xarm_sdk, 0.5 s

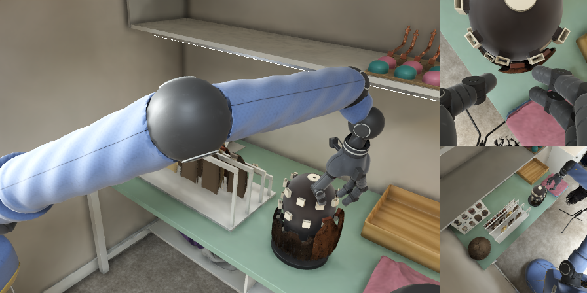R 323 -1042 293, 23 4 -97, 37 -93 5, 43, tips 0 -34 176, 15 33 178, -15 32 178. Base. Camera -482 -799 850, 88 9 -47, 12 -99 5
arm.set_servo_cartesian([322.6, -1041.8, 292.7, 176.9, -13.4, 22.6])
arm.set_gripper_position(242)
arm.move_thumb(0.0, -33.6, 176.1)
arm.move_index(15.2, 32.5, 177.9)
arm.move_middle(-15.2, 32.0, 177.6)
base.move(0.0, 0.0, 0.0)

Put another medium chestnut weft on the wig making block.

arm.set_servo_cartesian([427.0, -961.6, 329.4, 171.1, -5.6, 51.5])
arm.set_gripper_position(243)
arm.move_thumb(0.0, -33.6, 176.0)
arm.move_index(15.2, 33.0, 177.8)
arm.move_middle(-15.2, 32.2, 177.6)
